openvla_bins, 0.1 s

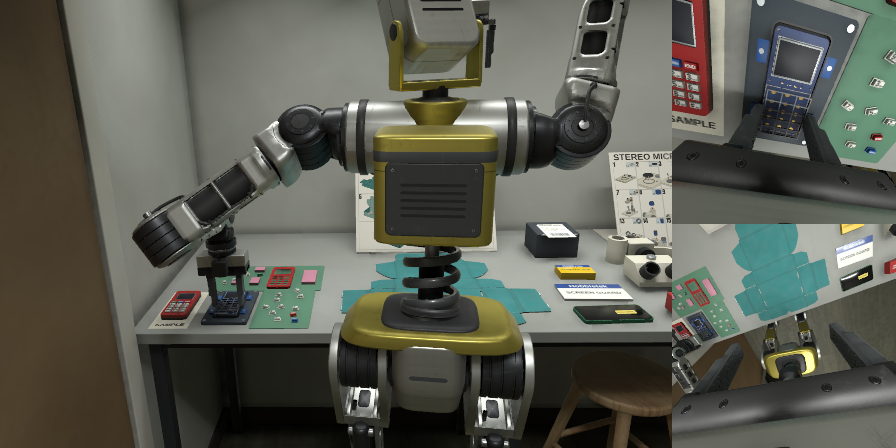R 258 -341 1131, 3 95 31, 98 3 -17, 110. L -255 180 1263, 5 95 29, 100 -4 -5, 51. Base. Camera 589, -3 -95 -31

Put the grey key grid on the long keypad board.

128 128 128 128 128 128 255 128 130 128 128 128 128 112 128 128 128
